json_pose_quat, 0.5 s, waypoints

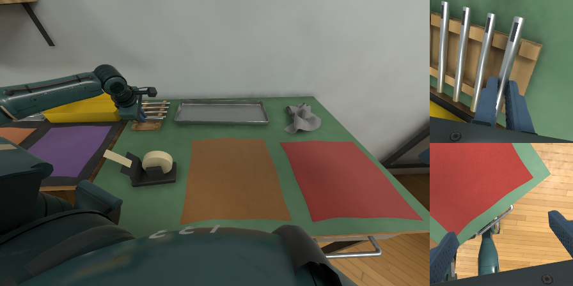R 430 -301 1021, 0 0 -100, 0 -100 0, 110. L 438 506 872, 38 20 -90, -80 -42 -43, 11. Base. Head 25 45. Camera 103 35 1235, 64 30 -71, 42 -91 0
{"right": {"position": [0.430, -0.301, 1.021], "rotation": [0.000, 1.000, 0.000, 0.000], "gripper": 0.110}, "left": {"position": [0.438, 0.506, 0.872], "rotation": [0.188, -0.836, 0.503, -0.114], "gripper": 0.011}, "base": [0.000, 0.000, 0.000], "head": [0.436, 0.787]}

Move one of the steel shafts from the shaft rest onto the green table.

{"right": {"position": [0.430, -0.302, 1.021]}, "left": {"position": [0.444, 0.425, 0.897], "rotation": [0.154, -0.841, 0.510, -0.096], "gripper": 0.000}, "head": [0.433, 0.787]}
